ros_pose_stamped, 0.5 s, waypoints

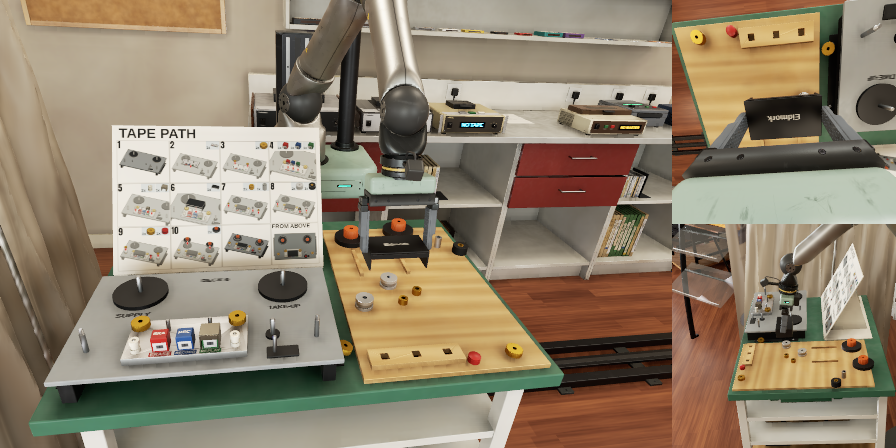R 599 120 141, 17 1 -98, 1 -100 -1, 103. Base. Camera 1234 -108 509, -88 17 -45, 16 99 5
pose: {position: {x: 0.5991, y: 0.1197, z: 0.1413}, orientation: {x: -0.996, y: -0.003, z: -0.087, w: 0.003}}
gripper: {position: 0.1032}
base: {forward: 0.0000, left: 0.0000, turn_left: 0.000}

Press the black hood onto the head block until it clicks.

pose: {position: {x: 0.6625, y: -0.0665, z: 0.1482}, orientation: {x: -0.996, y: 0.001, z: -0.088, w: -0.003}}
gripper: {position: 0.0920}
base: {forward: 0.0000, left: 0.0002, turn_left: 0.000}
